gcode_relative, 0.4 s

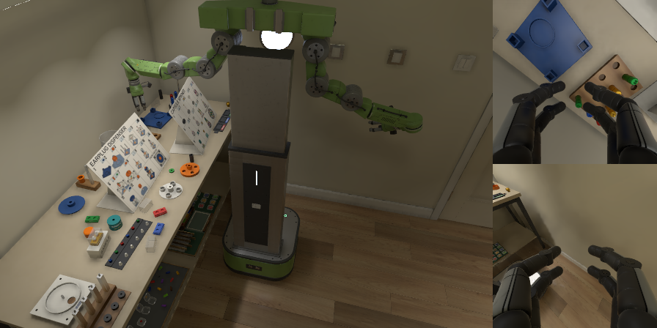R 264 -545 156, 67 51 -54, 60 -80 0, 40, tips 18 -28 147, 18 28 146, -18 28 146, -18 -28 147. L 149 767 153, 0 0 -100, -76 -65 0, 28, tips 18 22 146, 18 -23 146, -18 -22 146, -18 22 146. Base. Camera -1359 -261 1150, 74 20 -64, 24 -97 -1

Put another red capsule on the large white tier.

T1 G91 G1 X-1.7 Y-1.3 Z-0.2 A0.0 B-0.2 C0.0 S40.4
T2 G91 G1 X-1.7 Y-1.5 Z1.4 A0.0 B-0.1 C0.0 S28.5
M100 (base) -22.5 -9.1 4.2
